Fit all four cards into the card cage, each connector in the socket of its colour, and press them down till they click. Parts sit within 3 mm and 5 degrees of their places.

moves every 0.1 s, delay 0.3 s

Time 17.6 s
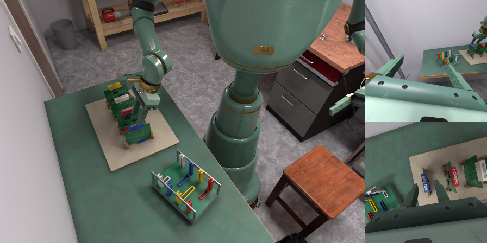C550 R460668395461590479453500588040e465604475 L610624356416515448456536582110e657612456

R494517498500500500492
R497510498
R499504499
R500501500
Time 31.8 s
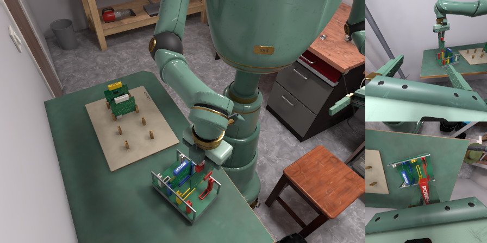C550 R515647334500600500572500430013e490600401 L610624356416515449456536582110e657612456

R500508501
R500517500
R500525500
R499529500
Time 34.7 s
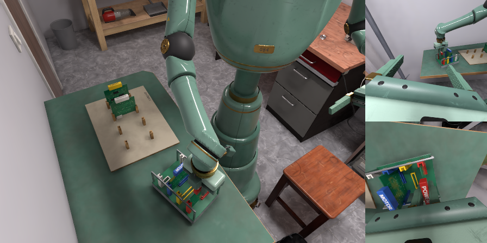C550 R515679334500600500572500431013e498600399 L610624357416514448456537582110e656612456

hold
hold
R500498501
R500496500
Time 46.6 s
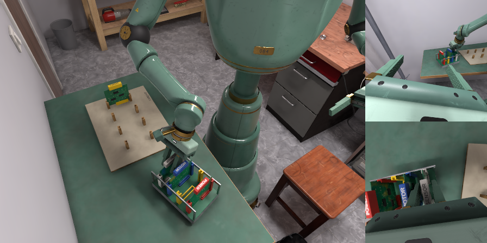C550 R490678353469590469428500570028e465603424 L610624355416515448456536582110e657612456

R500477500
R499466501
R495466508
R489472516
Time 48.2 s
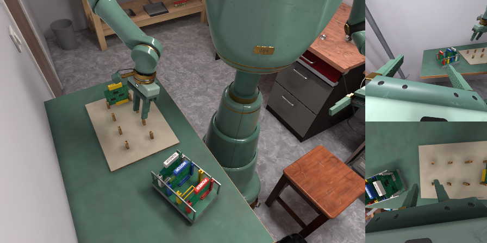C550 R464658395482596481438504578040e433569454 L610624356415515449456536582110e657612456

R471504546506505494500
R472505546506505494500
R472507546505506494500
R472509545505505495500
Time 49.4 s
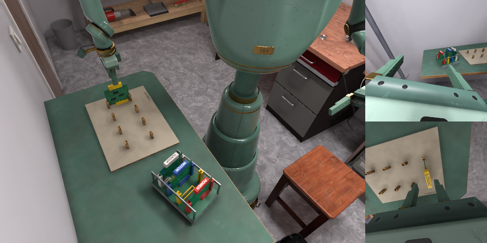C550 R432667447500600500453500588040e428541458 L610624356416515449456536582110e657612456

R500500500
hold
R500500500
R500504500
R500509500
R500518500499500500500
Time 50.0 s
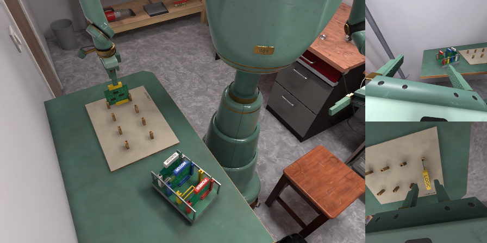C550 R432668448500600500453500588040e428542459 L610624356416515449456536582110e657612456

R500526500
R500527500
R500522500500500501492
R500514500
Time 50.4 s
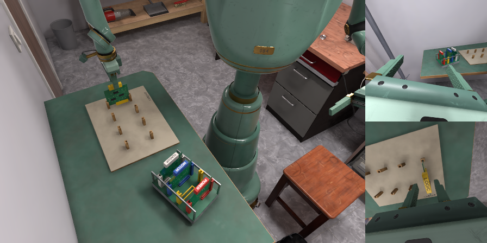C550 R432674448500600500453500588040e429546460 L610624356416515449456536582110e657612456

R500507500500500501462
R499503500
hold
hold
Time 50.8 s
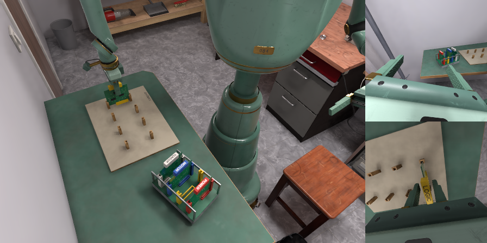C550 R432683448499600500453500588017e430556462 L610624356416515449456536582110e657612456

R500501500
R500497500
R500490500
R500475500
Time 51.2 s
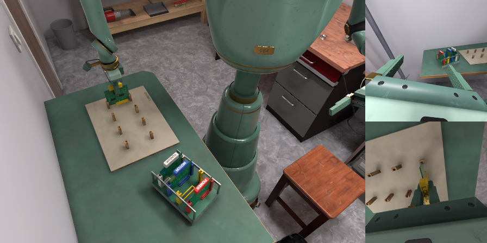C550 R432683448499600500453500588013e430557462 L610624356416515449456536582110e657612456

R501462499
R504459495500501499500
R509463489500503499500
R518470477500508500500
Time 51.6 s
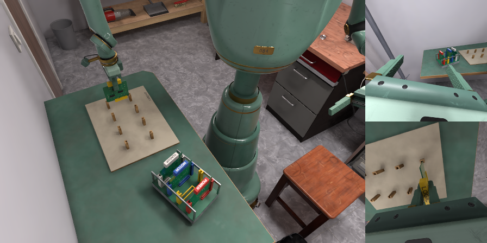C550 R431676448499600499453500588013e429552461 L610624356416515448456536582110e657612456

R526476466500514500500
R529479460500522499500
R529482460500528499500
R528485462500532499500
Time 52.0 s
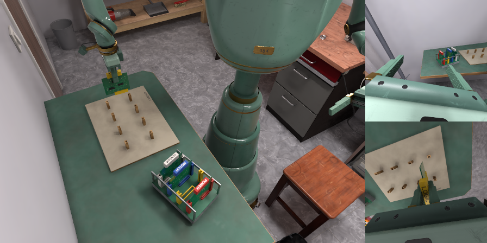C550 R437661440498600499461500592013e428537457 L610624356416515448456536582110e657612456

R527486463500534499500
R527486463500535499500
R527487462500535500500
R527488462500535500500
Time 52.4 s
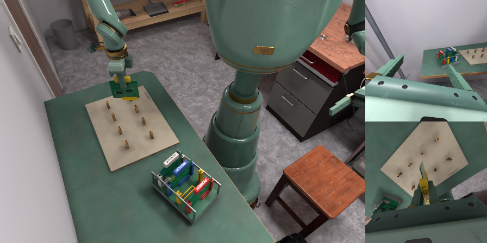C550 R449653423499600500504500600013e428537457 L610624356416515448456536582110e657612456

R526489462500535500500
R527490462500535500500e506542487
R527490463500534500500e509542481
R527490462500534500500
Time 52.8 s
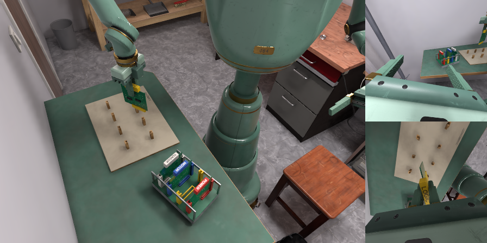C550 R461648406500600501555500584013e428549456 L610624356416515448456536582110e657612456

R527491462500535500500
R527491462499535500500
R527492462499535501500
R527493462500536500500
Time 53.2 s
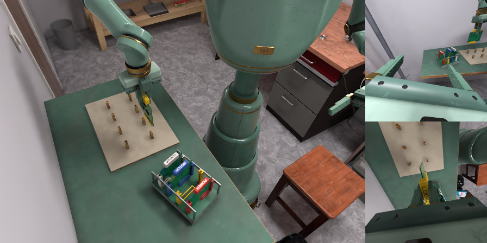C550 R473644390500600501589499545013e432568449 L610624356416515448456536582110e657612456

R528494462500535500500
R528495462500535500500
R527495461499535500500
R529497460499533500500
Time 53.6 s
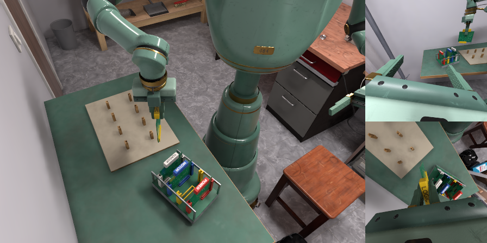C550 R484640373500600501600500493013e441581433 L610624356416515448456536582110e657612456

R530500459499529500500
R529506459499522500500
R526511463499514500500
R518514475499507500500e528510485
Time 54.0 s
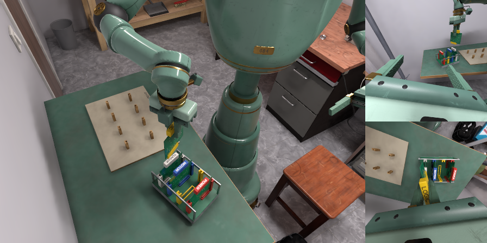C550 R497639355500600501584501445013e452586415 L610624356416515448456536582110e657612456

R509515488498503500500
R503511496
R500506500
hold
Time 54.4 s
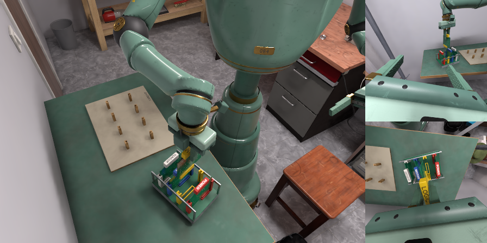C550 R506644341500600501572501431013e467589402 L610624355416515448456536582110e657612456

hold
hold
hold
R500503501
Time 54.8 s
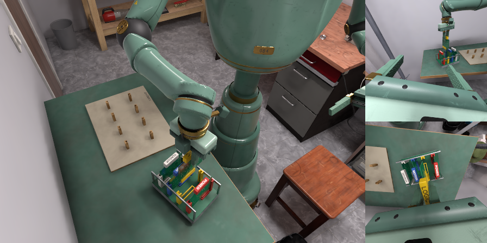C550 R507647341500600500572500430013e469591402 L610624356416515449456536582110e657612456

R500508501
R501517501
R501525501
R501528501500500500500
R500527501
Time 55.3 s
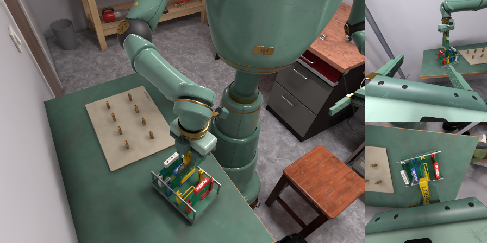C550 R507648341500600500572500431013e469592403 L610624356416515449456536582110e657612456

R500521500
R500515500
R500511500
R501509501
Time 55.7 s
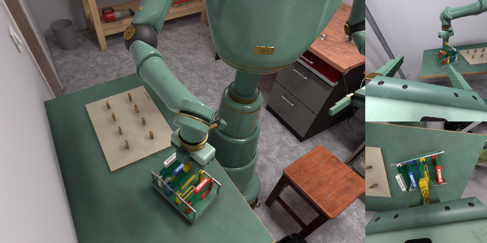C550 R507660341500600500572500430013e473595404 L610624356416515448456536582110e657612456

R500506500
R500503500
R500501500
hold
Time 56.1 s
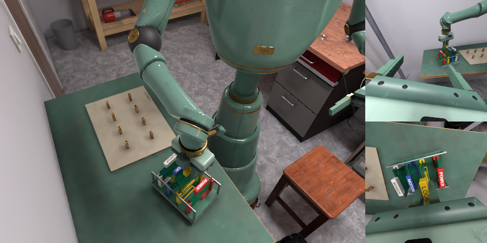C550 R507666341500600500572500431013e475597404 L610624356416515449456536582110e657612456

hold
R500504500
R500509500
R500517500
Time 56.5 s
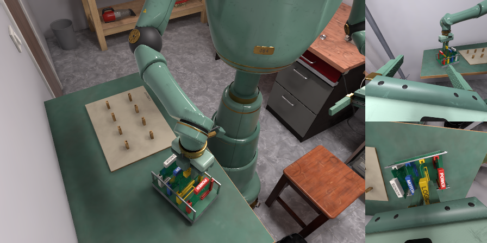C550 R507667341500600500572500430013e476597405 L610624356416515449456536582110e657612456

R499522500
R500522499
R499519499
R499515500
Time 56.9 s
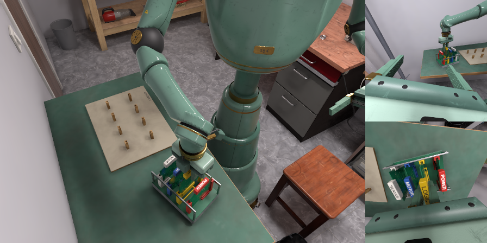C550 R507671341500600500572500430013e477598404 L610624356416515448456536582110e657612456

R500513500
R500513500
R500511500
hold
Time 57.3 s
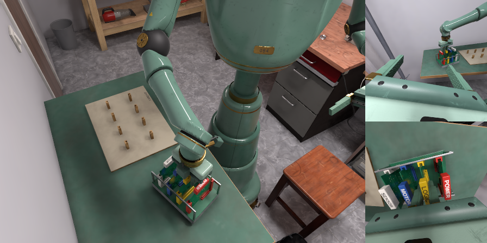C550 R507677341500600501572501430013e481599404 L610624356416515448456536582110e657612456

hold
R499505500
R499501500500500500515
R499500500
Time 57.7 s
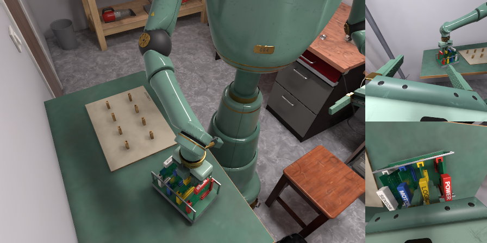C550 R507679341500600500572500431013e482599404 L610624356416514448456537582110e657612456

hold
hold
R501498501
R500495500
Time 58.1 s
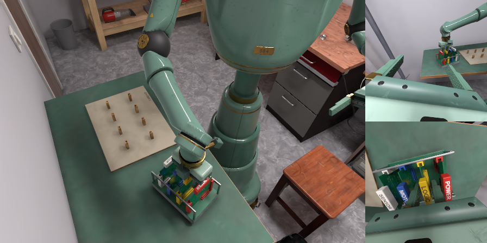C550 R507679341500600501572501431028e481600404 L610624355416515448456536582110e657612456

R500489500
R500474500
R500462501499501500500
R500459505495500500500
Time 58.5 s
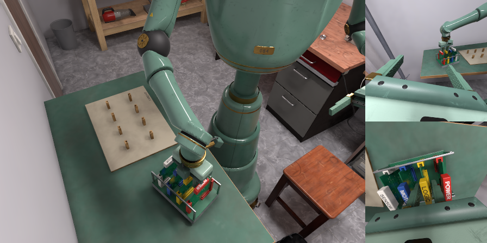C550 R507678341500600500572501431028e481600404 L610624356416515448456536582110e657612456

R500463510490500500500
R499472514486500500500
R499481517483500499540
R500486518483500499540
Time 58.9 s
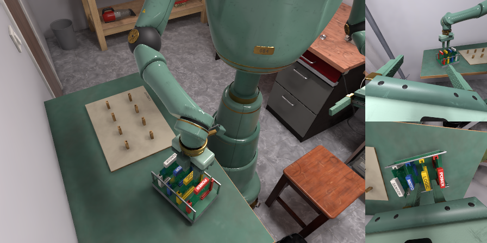C550 R507664342500600496572498430028e473598407 L610624356415515449456536582110e657612456

R501488518484500499530
R501490517486500500500e482498526
R501493516490500500500
R500496511495500500500
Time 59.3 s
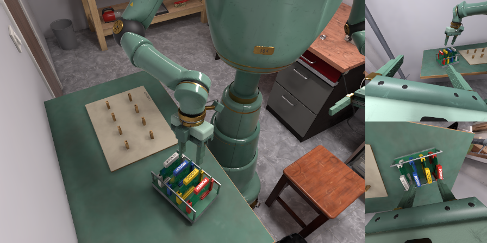C550 R507654349500596473572481433068e461598419 L610624356415515449456536582110e657612456

R500498506
R500499502
R500500501
hold
